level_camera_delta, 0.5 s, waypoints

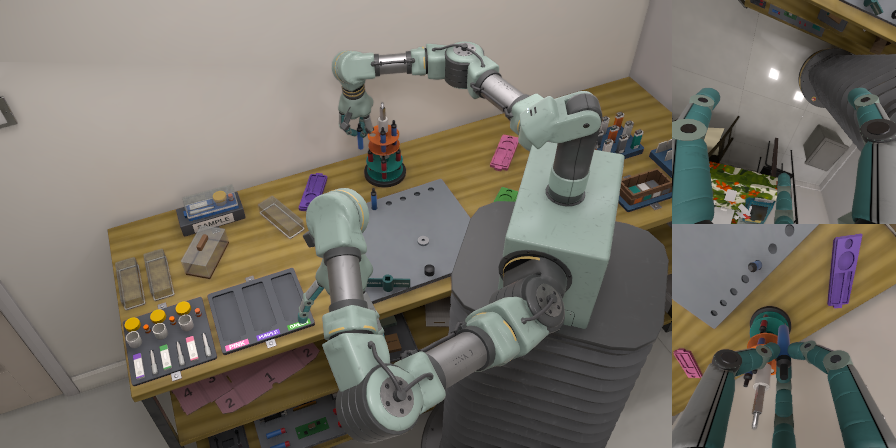R -33 1192 1470, 4 99 15, -65 -9 75, 11, tips 0 -14 146, 12 7 146, -12 7 146. L -57 966 699, 0 100 0, 36 0 93, 142, tips 0 82 147, 71 -41 147, -71 -41 147. Base. Camera 1429, -6 73 68, 100 8 0

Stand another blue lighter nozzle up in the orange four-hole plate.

R537500578499529499489t500506497i492495496m507496496 L500500501500500500500 B500500500
